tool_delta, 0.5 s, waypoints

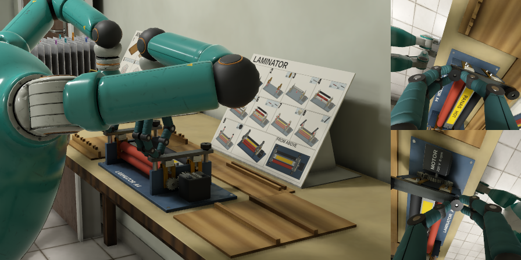R -89 394 1401, 0 100 1, -64 1 -77, 14, tips 0 -16 145, 12 14 146, -12 16 146. L -220 395 1635, 0 100 0, 67 0 74, 14, tips 0 16 145, 12 -15 146, -12 -14 146. Base. Camera 1308, 0 24 97, 100 0 0

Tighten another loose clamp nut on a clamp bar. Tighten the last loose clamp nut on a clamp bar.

R501501499500501621486t500513494i500488496m500489496 L499499500500500621486t500490496i500509497m500510496 B500500500
